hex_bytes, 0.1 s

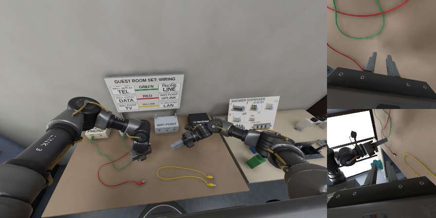R 60 612 305, -90 28 -34, 26 96 10, 26. L -142 695 275, -16 99 6, 88 12 47, 28. Base. Camera 1622, 0 70 71, 100 0 0

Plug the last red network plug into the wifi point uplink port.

800800800800800800C3975880C7F98317ECA61BEE800800800
